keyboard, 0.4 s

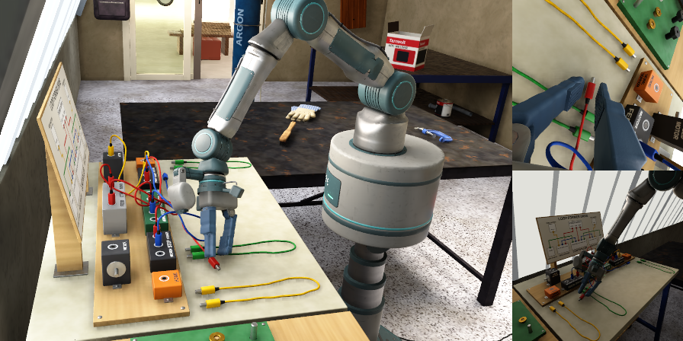R -58 619 995, 7 80 -60, -79 -32 -52, 23. Base. Camera 655, 3 38 92, 100 -7 0

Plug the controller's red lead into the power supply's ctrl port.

> d4 f14 s11 x6
